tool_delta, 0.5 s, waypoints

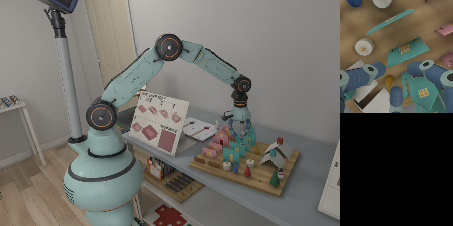R 273 557 1012, 0 100 0, 6 0 100, 32, tips 0 -24 146, 21 12 147, -21 12 147. Base. Camera 701, -4 38 93, 99 10 0

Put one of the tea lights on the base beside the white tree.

R466438543500499509499t500501500i500500500m500500500 B500500500
